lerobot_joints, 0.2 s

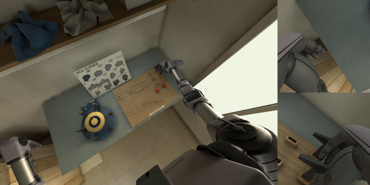R joints 23 26 54 38 -45 -22, 560 -507 115, 0 0 -100, 100 1 0, 26, tips 15 26 124, 22 67 125, 5 67 125, -11 40 66, -27 37 59. L joints 12 37 99 23 -105 0, 410 524 292, -54 21 -81, -84 -13 52, 96, tips 15 12 123, 26 -105 124, 5 -106 125, -16 -106 122, -40 -102 103. Torso joints 786. Base. Camera 208 -29 943, 31 -19 -93, -53 -85 0
{"right_j1.pos": 23.0, "right_j2.pos": 26.0, "right_j3.pos": 53.8, "right_j4.pos": 37.6, "right_j5.pos": -44.8, "right_j6.pos": -22.1, "right_grip.pos": 27, "right_thumb_x.pos": 15.1, "right_thumb_y.pos": 26.5, "right_thumb_z.pos": 124.0, "right_index_x.pos": 22.3, "right_index_y.pos": 67.3, "right_index_z.pos": 125.3, "right_middle_x.pos": 5.0, "right_middle_y.pos": 67.3, "right_middle_z.pos": 125.3, "right_ring_x.pos": -11.3, "right_ring_y.pos": 39.8, "right_ring_z.pos": 66.3, "right_little_x.pos": -27.0, "right_little_y.pos": 37.3, "right_little_z.pos": 59.3, "left_j1.pos": 12.0, "left_j2.pos": 37.4, "left_j3.pos": 98.6, "left_j4.pos": 23.3, "left_j5.pos": -105.1, "left_j6.pos": 0.3, "left_grip.pos": 100, "left_thumb_x.pos": 15.0, "left_thumb_y.pos": 12.0, "left_thumb_z.pos": 123.1, "left_index_x.pos": 25.9, "left_index_y.pos": -105.4, "left_index_z.pos": 124.4, "left_middle_x.pos": 5.0, "left_middle_y.pos": -106.2, "left_middle_z.pos": 125.3, "left_ring_x.pos": -16.1, "left_ring_y.pos": -106.4, "left_ring_z.pos": 121.7, "left_little_x.pos": -39.7, "left_little_y.pos": -102.0, "left_little_z.pos": 103.2, "t1.pos": 785.7, "forward.pos": 0.0, "left.pos": 0.0, "turn_left.pos": 0.0}

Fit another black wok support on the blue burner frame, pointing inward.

{"right_j1.pos": 23.2, "right_j2.pos": 25.9, "right_j3.pos": 53.3, "right_j4.pos": 37.6, "right_j5.pos": -44.5, "right_j6.pos": -22.3, "right_grip.pos": 27, "right_thumb_x.pos": 15.2, "right_thumb_y.pos": 26.9, "right_thumb_z.pos": 124.0, "right_index_x.pos": 22.1, "right_index_y.pos": 66.9, "right_index_z.pos": 125.3, "right_middle_x.pos": 5.0, "right_middle_y.pos": 66.8, "right_middle_z.pos": 125.3, "right_ring_x.pos": -11.4, "right_ring_y.pos": 39.7, "right_ring_z.pos": 66.3, "right_little_x.pos": -27.3, "right_little_y.pos": 37.5, "right_little_z.pos": 59.2, "left_j1.pos": 11.9, "left_j2.pos": 37.4, "left_j3.pos": 98.6, "left_j4.pos": 23.4, "left_j5.pos": -105.1, "left_j6.pos": 0.3, "left_grip.pos": 100, "left_thumb_x.pos": 15.0, "left_thumb_y.pos": 12.0, "left_thumb_z.pos": 123.1, "left_index_x.pos": 25.9, "left_index_y.pos": -105.4, "left_index_z.pos": 124.4, "left_middle_x.pos": 5.0, "left_middle_y.pos": -106.2, "left_middle_z.pos": 125.3, "left_ring_x.pos": -16.1, "left_ring_y.pos": -106.4, "left_ring_z.pos": 121.7, "left_little_x.pos": -39.7, "left_little_y.pos": -102.0, "left_little_z.pos": 103.2, "t1.pos": 785.7, "forward.pos": 0.0, "left.pos": 0.2, "turn_left.pos": 0.0}
